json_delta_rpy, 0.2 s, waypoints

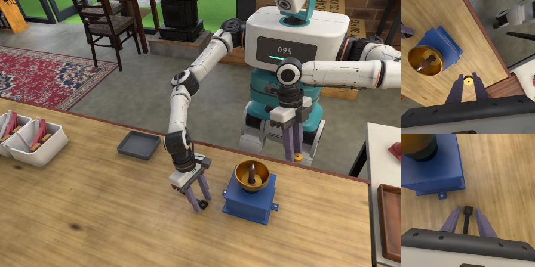R 624 -84 897, 5 29 -96, 99 -16 0, 46. L 432 142 1064, 17 25 -95, -93 36 -7, 28. Base. Camera 1032 211 1695, -60 -40 -69, -50 86 -7

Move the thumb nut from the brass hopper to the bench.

{"right": {"position": {"x": 0.1, "y": 0.1, "z": 0.0}, "rotation": {"roll": -0.2, "pitch": 0.0, "yaw": 0.1}}, "left": {"position": {"x": -11.7, "y": 11.3, "z": -40.4}, "rotation": {"roll": 2.5, "pitch": 3.1, "yaw": -5.4}, "grip": 0.00}, "base": {"forward": -0.1, "left": 0.0, "turn_left": 0.0}}
